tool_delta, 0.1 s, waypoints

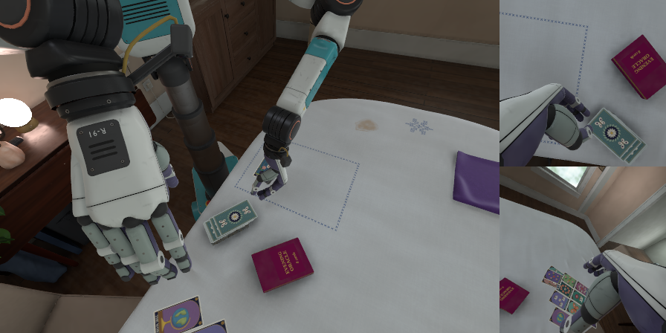R -116 245 113, 0 100 0, 27 0 -96, 93, tips 15 -10 122, 21 103 119, 4 105 123, -13 105 119, -28 101 98. L -36 581 335, -73 59 -35, -60 -79 -10, 15, tips 15 -33 121, 24 -62 123, 6 -62 122, -9 -32 78, -18 -33 70. Camera 659, -8 80 59, 99 10 0

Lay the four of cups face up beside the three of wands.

R500500500 L507485521496503479501t500500500i500500500m500499500r500501498l500500501
